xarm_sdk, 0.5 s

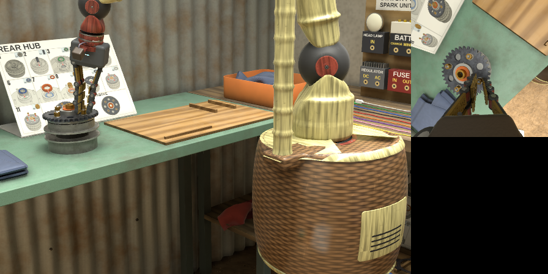R 460 472 967, 21 8 -97, -67 -72 -20, 14. Base. Camera -975 1071 1306, 79 -55 -27, -57 -82 -1
arm.set_servo_cartesian([460.1, 471.6, 966.8, -168.2, -5.6, -44.1])
arm.set_gripper_position(91)
base.move(0.0, 0.0, 0.0)

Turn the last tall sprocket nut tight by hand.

arm.set_servo_cartesian([460.9, 471.7, 966.6, -170.0, 8.8, -108.4])
arm.set_gripper_position(70)
base.move(0.1, 0.0, 0.0)
